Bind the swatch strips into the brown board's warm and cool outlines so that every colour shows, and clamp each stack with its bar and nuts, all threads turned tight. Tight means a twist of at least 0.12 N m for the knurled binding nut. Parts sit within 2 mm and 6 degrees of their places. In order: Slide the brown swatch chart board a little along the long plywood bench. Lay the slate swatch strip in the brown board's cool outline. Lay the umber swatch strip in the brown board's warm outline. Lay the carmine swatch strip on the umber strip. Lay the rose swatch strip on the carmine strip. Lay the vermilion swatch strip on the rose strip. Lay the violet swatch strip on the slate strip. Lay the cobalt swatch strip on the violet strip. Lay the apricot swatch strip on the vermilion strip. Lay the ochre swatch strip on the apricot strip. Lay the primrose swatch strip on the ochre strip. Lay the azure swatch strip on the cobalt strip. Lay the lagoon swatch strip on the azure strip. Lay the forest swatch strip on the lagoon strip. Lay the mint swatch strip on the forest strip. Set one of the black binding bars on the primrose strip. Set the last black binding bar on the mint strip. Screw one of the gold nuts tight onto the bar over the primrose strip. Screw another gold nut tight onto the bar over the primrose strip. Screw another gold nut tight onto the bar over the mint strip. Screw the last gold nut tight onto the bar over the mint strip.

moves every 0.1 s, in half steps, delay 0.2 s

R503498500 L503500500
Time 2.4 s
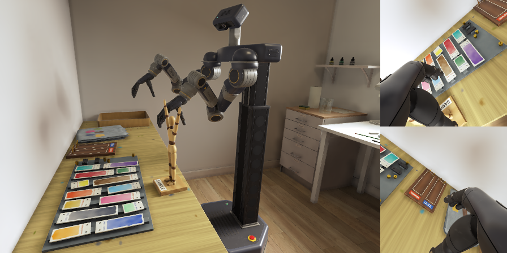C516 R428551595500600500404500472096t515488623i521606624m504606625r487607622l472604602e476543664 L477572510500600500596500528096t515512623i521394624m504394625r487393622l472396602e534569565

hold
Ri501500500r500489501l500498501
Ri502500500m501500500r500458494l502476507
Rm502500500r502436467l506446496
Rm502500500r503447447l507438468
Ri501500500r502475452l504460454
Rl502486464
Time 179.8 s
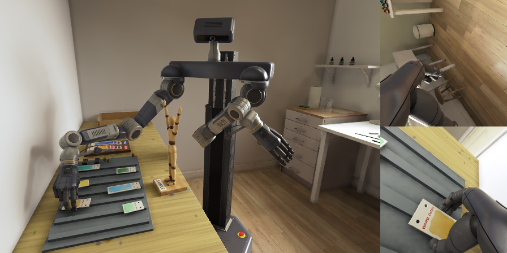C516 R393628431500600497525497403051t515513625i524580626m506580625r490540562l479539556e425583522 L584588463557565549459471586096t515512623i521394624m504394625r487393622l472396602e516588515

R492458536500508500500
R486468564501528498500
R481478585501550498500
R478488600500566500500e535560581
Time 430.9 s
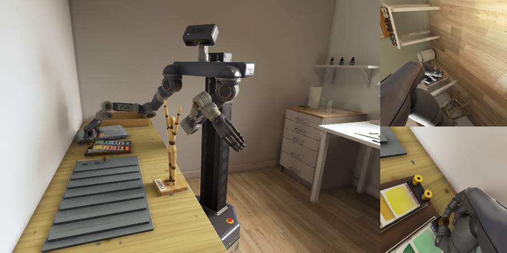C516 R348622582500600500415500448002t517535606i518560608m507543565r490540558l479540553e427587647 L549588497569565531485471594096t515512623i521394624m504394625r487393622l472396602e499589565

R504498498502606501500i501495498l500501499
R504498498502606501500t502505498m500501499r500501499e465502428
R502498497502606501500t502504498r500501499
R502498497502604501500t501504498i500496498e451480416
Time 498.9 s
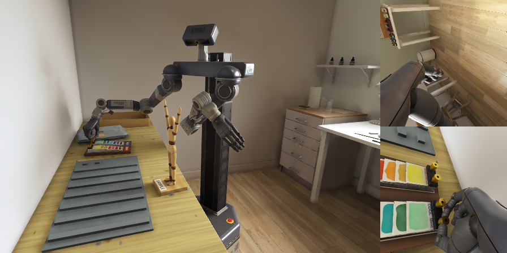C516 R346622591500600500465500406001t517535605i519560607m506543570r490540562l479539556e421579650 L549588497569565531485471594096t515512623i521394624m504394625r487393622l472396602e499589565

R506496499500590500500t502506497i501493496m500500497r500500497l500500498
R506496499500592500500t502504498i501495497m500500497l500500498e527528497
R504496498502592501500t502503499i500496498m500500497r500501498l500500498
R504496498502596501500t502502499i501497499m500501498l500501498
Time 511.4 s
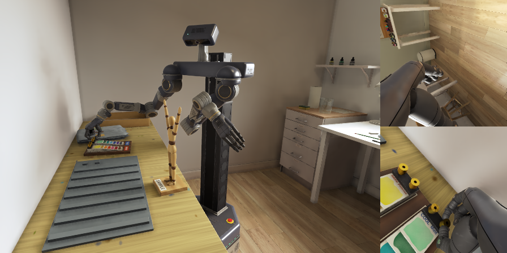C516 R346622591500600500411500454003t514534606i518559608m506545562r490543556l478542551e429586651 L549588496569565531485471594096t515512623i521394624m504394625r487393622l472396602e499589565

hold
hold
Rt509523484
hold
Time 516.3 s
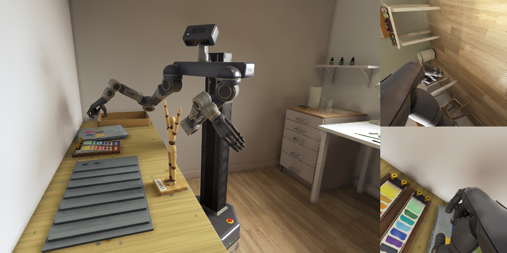C516 R353589598500600500404500472025t516519606i516575608m506544574r490540566l478539560e424575658 L549588497569565531485471594096t515512623i521394624m504394625r487393622l472396602e499589565

hold
hold
hold
hold
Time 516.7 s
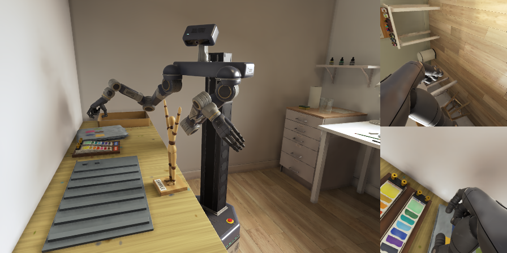C516 R353589599500600500404500472025t516519606i516575608m506544574r490540566l478539560e424575658 L549588497569565531485471594096t515512623i521394624m504394625r487393622l472396602e499589565

hold
hold
hold
hold
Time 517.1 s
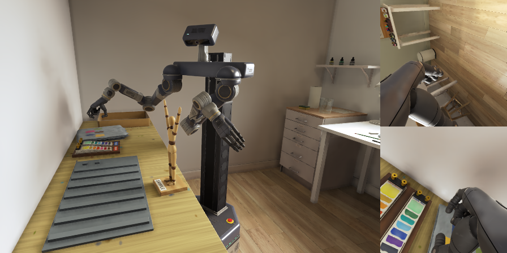C516 R353589599500600500404500472025t516519606i516575608m506544574r490540566l478539560e424575658 L549588497569565531485471594096t515512623i521394624m504394625r487393622l472396602e499589565

done
